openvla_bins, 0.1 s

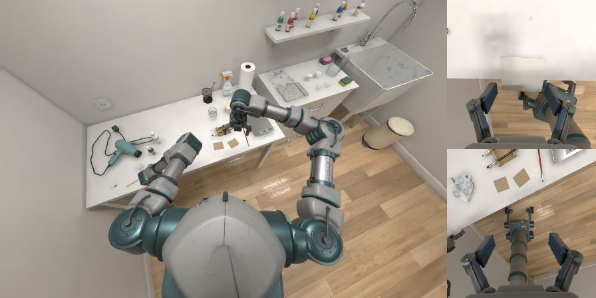R 62 -76 738, 0 44 90, 100 4 -2, 96. L -402 227 967, -3 37 93, 94 -31 15, 87. Base. Head 2 64. Camera 971, 0 -44 -90

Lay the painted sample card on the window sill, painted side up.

128 128 128 128 128 128 255 128 127 128 130 128 128 171 128 128 128 128 128
